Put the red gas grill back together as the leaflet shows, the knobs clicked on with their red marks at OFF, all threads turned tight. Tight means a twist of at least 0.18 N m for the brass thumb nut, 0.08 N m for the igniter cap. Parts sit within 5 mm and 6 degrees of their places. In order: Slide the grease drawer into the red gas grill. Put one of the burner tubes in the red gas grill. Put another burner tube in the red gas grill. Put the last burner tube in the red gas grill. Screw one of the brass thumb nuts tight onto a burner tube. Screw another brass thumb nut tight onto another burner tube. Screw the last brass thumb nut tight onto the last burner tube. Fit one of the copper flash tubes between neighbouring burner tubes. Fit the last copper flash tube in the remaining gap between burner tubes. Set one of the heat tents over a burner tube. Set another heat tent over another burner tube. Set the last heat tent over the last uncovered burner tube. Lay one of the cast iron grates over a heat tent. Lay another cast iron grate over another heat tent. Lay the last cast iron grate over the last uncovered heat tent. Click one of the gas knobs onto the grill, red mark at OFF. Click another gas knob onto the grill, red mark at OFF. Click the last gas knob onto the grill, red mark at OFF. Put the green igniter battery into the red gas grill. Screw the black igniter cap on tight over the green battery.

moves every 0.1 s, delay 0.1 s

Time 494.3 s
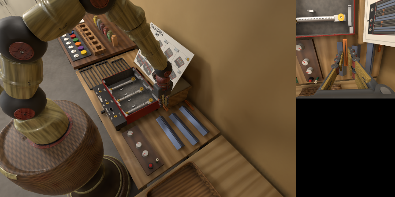C552 R518698395506600503585493552013e463540368

R429498531
R431505532
R434512531501499501500
R444521527
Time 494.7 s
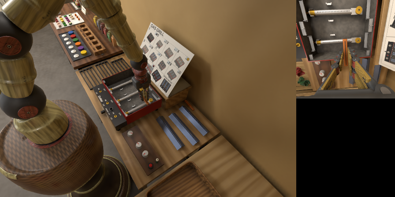C552 R491697407506600502585494552013e449534376

R457529521
R474532513501500502500
R487529507
R496519502
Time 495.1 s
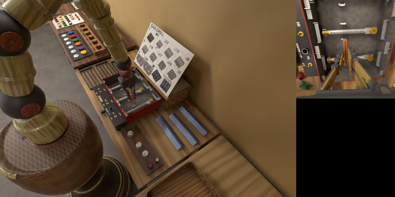C552 R473707416505600502585494553013e444540387

R498508500
hold
R499498499
hold
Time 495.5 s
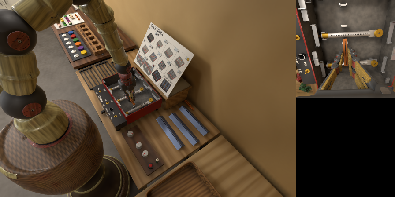C552 R472713416504600503585495553013e446544390

hold
hold
R502499499
R503499498
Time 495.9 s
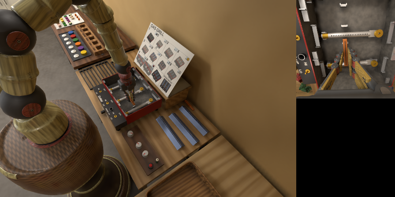C552 R472713417504600503585495553013e446544390

hold
hold
hold
R499504499
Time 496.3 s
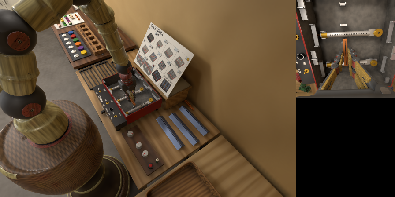C552 R473713416504600503585495553013e446544390

R499510499
R499511498
R500508499
R500504499
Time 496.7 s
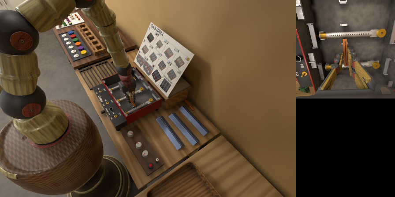C552 R472717416504600503585495553013e448547391

R499502498
hold
hold
hold
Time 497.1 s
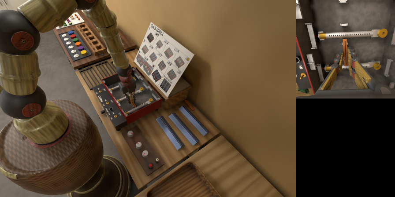C552 R472718416504600503585495553013e448548392

R500499499
hold
hold
R499499498
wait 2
R500498499
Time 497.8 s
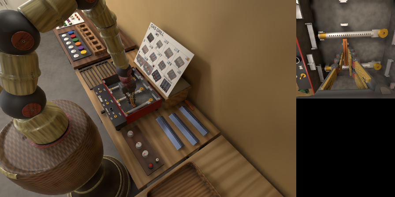C552 R472718416504600503585495553013e448549392

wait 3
R501500499
R501502499500499500500
R501504499
R500504499
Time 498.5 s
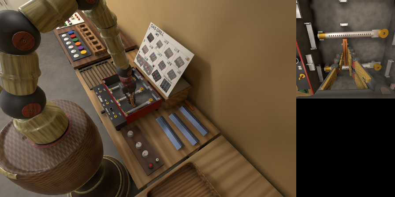C552 R472719416504600503584495554013e449549392

R500502499
hold
hold
R500499499500500500510
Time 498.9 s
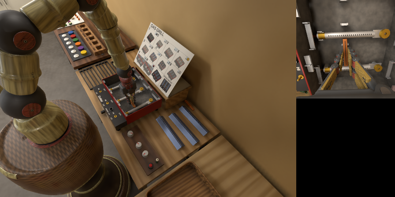C552 R472720416504600503584495554013e449550393

hold
hold
hold
hold
